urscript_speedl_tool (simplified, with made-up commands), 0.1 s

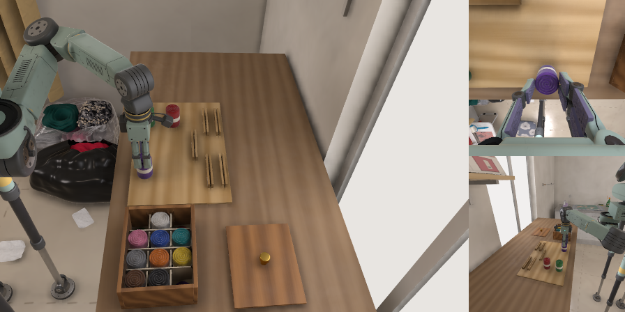R -185 802 755, 0 100 0, 10 0 -100, 43. Base. Camera 887, 6 72 69, 100 -8 0

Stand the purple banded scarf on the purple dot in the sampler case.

speedl(in_tool([0.000, 0.000, -0.071, 0.00, 0.00, 0.00]), a=5)
rq_move(176)
set_base([0.000, 0.000, 0.00])
